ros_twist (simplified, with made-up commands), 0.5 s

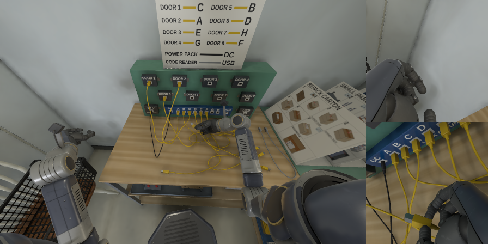R 515 -141 131, 2 96 -29, 71 -22 -66, 2, tips 18 34 107, 19 57 109, 7 45 62, -10 43 56, -22 42 51. L 510 350 222, 79 -31 -52, -38 -93 -3, 15, tips 17 -26 107, 17 -68 108, 7 -44 74, -10 -40 66, -21 -39 59. Base. Head -9 48. Camera 111 -13 648, 66 -11 -74, -16 -99 0

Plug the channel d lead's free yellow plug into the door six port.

right_twist: {linear: {x: 0.127, y: -0.003, z: 0.094}, angular: {x: 0.63, y: 0.80, z: -0.88}}
right_gripper: {position: 0.000}
right_thumb: {thumb_x: 0.000, thumb_y: 0.000, thumb_z: 0.000}
right_index: {index_x: 0.000, index_y: 0.000, index_z: 0.000}
right_middle: {middle_x: 0.000, middle_y: 0.000, middle_z: 0.000}
right_ring: {ring_x: 0.000, ring_y: 0.000, ring_z: 0.000}
right_little: {little_x: 0.000, little_y: 0.000, little_z: 0.000}
left_twist: {linear: {x: 0.000, y: 0.000, z: 0.000}, angular: {x: 0.00, y: 0.00, z: 0.00}}
left_gripper: {position: 0.015}
left_thumb: {thumb_x: 0.000, thumb_y: 0.000, thumb_z: 0.000}
left_index: {index_x: 0.000, index_y: 0.000, index_z: 0.000}
left_middle: {middle_x: 0.000, middle_y: 0.000, middle_z: 0.000}
left_ring: {ring_x: 0.000, ring_y: 0.000, ring_z: 0.000}
left_little: {little_x: 0.000, little_y: 0.000, little_z: 0.000}
cmd_vel: {linear: {x: 0.000, y: 0.000}, angular: {z: 0.000}}
head: {pan: 0.00, tilt: 0.00}
